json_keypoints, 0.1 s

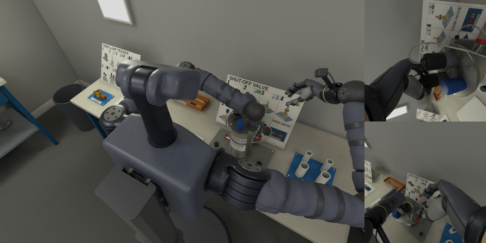R 500 -242 443, -14 62 -77, 98 21 0, 39, tips 15 20 124, 24 74 126, 6 74 125, -10 40 66, -21 39 59. L 489 -56 314, 16 68 -72, -97 22 -1, 33, tips 12 -23 124, 23 -71 125, 5 -72 125, -10 -43 56, -22 -42 51. Base. Camera -184 -274 1034, 51 43 -75, 53 -84 -12
{"right": {"points": [516.9, -316.6, 535.1, 471.4, -248.1, 442.8, 529.5, -235.4, 442.7], "thumb": [14.8, 19.5, 124.1], "index": [23.8, 73.8, 125.7], "middle": [5.9, 74.2, 125.0], "ring": [-10.0, 39.8, 66.3], "little": [-21.4, 38.9, 59.4]}, "left": {"points": [469.7, -137.8, 400.4, 463.0, -50.4, 314.3, 515.0, -62.3, 314.6], "thumb": [11.6, -23.3, 124.2], "index": [23.2, -71.5, 125.4], "middle": [5.0, -72.0, 125.3], "ring": [-10.1, -42.7, 55.8], "little": [-21.6, -41.6, 50.9]}, "base": [0.0, 0.0, 0.000]}

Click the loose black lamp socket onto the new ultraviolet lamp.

{"right": {"points": [518.4, -316.4, 535.0, 472.7, -247.9, 442.8, 531.0, -235.2, 442.7], "thumb": [14.9, 19.5, 124.1], "index": [23.7, 74.0, 125.7], "middle": [5.8, 74.9, 125.4], "ring": [-10.0, 39.7, 66.1], "little": [-20.7, 39.0, 58.7]}, "left": {"points": [470.5, -135.4, 387.3, 470.5, -49.5, 301.4, 507.9, -58.1, 301.3], "thumb": [19.5, -65.3, 106.5], "index": [21.0, -48.5, 118.5], "middle": [5.2, -50.5, 116.5], "ring": [-10.5, -42.2, 56.2], "little": [-21.2, -41.5, 50.9]}}
